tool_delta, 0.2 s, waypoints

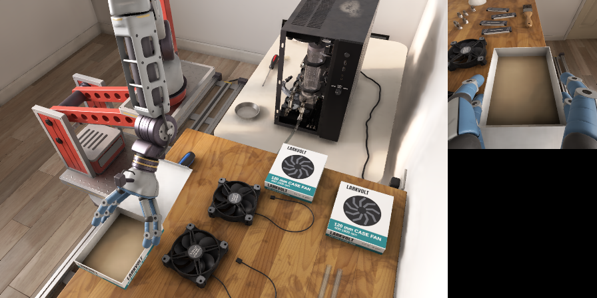R -268 709 423, -32 65 -69, -91 0 42, 125, tips 18 -71 146, 18 70 147, -18 73 146, -18 -73 146. Base. Camera 794, -4 72 69, 100 5 0

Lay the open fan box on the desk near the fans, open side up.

R482513524500500500501i500500500m500476506r500525506 B500500500
